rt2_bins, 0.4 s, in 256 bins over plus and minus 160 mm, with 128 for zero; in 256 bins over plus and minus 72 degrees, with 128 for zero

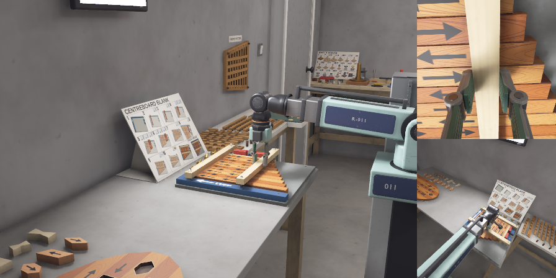R 21 -530 929, 0 0 -100, 1 100 0, 27. Base. Camera 1554 -31 1440, -88 -41 -26, -42 91 0

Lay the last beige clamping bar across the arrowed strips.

0 128 128 123 128 128 128 209 128 128 128
